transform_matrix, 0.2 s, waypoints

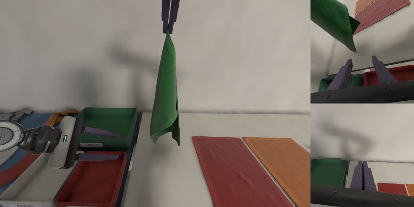R 525 -177 1332, 76 -26 -60, -38 -92 -8, 3. L 490 18 977, 19 -79 -58, -85 16 -50, 59. Base. Head -17 29. Camera 157 -27 1311, 84 -26 -48, -29 -96 0
right matrix: 0.534 -0.377 0.757 0.525 -0.287 -0.923 -0.257 -0.177 0.795 -0.080 -0.601 1.332; gripper: 0.003
left matrix: -0.488 -0.852 0.190 0.490 -0.589 0.160 -0.792 0.018 0.644 -0.498 -0.580 0.977; gripper: 0.059
base: 0.000 0.000 0.000
head: -0.299 0.501

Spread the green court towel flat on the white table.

right matrix: 0.529 -0.388 0.754 0.525 -0.302 -0.917 -0.260 -0.177 0.793 -0.090 -0.603 1.332; gripper: 0.000
left matrix: -0.487 -0.852 0.190 0.490 -0.591 0.162 -0.790 0.019 0.643 -0.497 -0.583 0.977
head: -0.297 0.502
